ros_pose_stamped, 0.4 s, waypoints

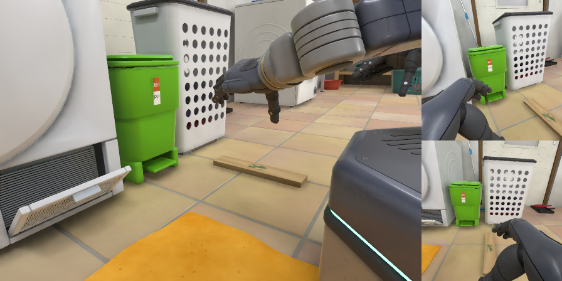R 365 -44 328, -5 66 -75, 87 40 30, 96, tips 15 -12 123, 21 106 124, 4 106 125, -13 107 122, -28 104 102. L 283 313 304, 62 -22 -75, -68 -63 -38, 96, tips 15 9 124, 21 -103 125, 4 -105 125, -13 -103 122, -28 -102 103. Camera -213 478 386, 94 -16 -29, -17 -99 -2
right_pose: {position: {x: 0.3654, y: -0.0438, z: 0.3281}, orientation: {x: -0.460, y: -0.814, z: -0.295, w: 0.196}}
right_gripper: {position: 0.0960}
right_thumb: {thumb_x: 0.0149, thumb_y: -0.0120, thumb_z: 0.1231}
right_index: {index_x: 0.0211, index_y: 0.1056, index_z: 0.1243}
right_middle: {middle_x: 0.0039, middle_y: 0.1063, middle_z: 0.1253}
right_ring: {ring_x: -0.0126, ring_y: 0.1067, ring_z: 0.1216}
right_little: {little_x: -0.0282, little_y: 0.1043, little_z: 0.1022}
left_pose: {position: {x: 0.2830, y: 0.3127, z: 0.3036}, orientation: {x: -0.832, y: 0.430, z: -0.347, w: 0.050}}
left_gripper: {position: 0.0960}
left_thumb: {thumb_x: 0.0151, thumb_y: 0.0087, thumb_z: 0.1238}
left_index: {index_x: 0.0211, index_y: -0.1035, index_z: 0.1247}
left_middle: {middle_x: 0.0040, middle_y: -0.1046, middle_z: 0.1253}
left_ring: {ring_x: -0.0125, ring_y: -0.1027, ring_z: 0.1216}
left_little: {little_x: -0.0282, little_y: -0.1023, little_z: 0.1034}

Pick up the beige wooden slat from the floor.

right_pose: {position: {x: 0.3655, y: -0.0439, z: 0.3281}, orientation: {x: -0.460, y: -0.814, z: -0.295, w: 0.195}}
left_pose: {position: {x: 0.3746, y: 0.2664, z: 0.2338}, orientation: {x: -0.742, y: 0.616, z: -0.239, w: 0.110}}
left_gripper: {position: 0.0941}
left_thumb: {thumb_x: 0.0151, thumb_y: 0.0080, thumb_z: 0.1243}
left_index: {index_x: 0.0211, index_y: -0.1014, index_z: 0.1255}
left_middle: {middle_x: 0.0040, middle_y: -0.1011, middle_z: 0.1253}
left_ring: {ring_x: -0.0126, ring_y: -0.1019, ring_z: 0.1215}
left_little: {little_x: -0.0281, little_y: -0.1014, little_z: 0.1042}
